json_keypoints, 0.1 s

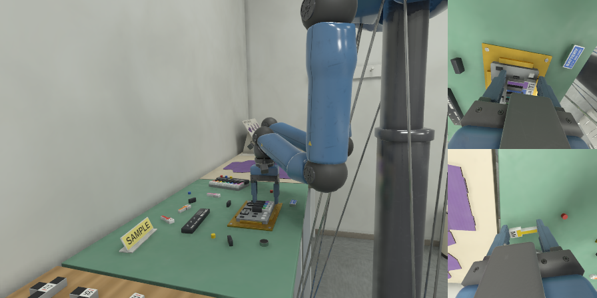R 313 -327 855, 0 0 -100, -30 95 0, 59. L 281 -37 835, 0 0 -100, -100 0 0, 67. Base. Camera 95 885 1161, 34 -93 -15, -94 -33 -5
{"right": {"points": [312.6, -326.9, 974.6, 324.8, -364.8, 854.7, 301.3, -289.6, 854.4]}, "left": {"points": [280.9, -36.9, 954.8, 237.7, -36.6, 834.7, 324.5, -37.0, 834.9]}, "base": [0.0, 0.0, 0.000]}

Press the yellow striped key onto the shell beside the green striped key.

{"right": {"points": [310.9, -302.9, 987.3, 329.3, -332.7, 867.3, 291.4, -274.0, 867.3]}, "left": {"points": [280.4, -36.1, 955.4, 233.8, -36.3, 835.3, 327.6, -36.7, 835.5]}, "base": [-0.2, 0.1, 0.000]}
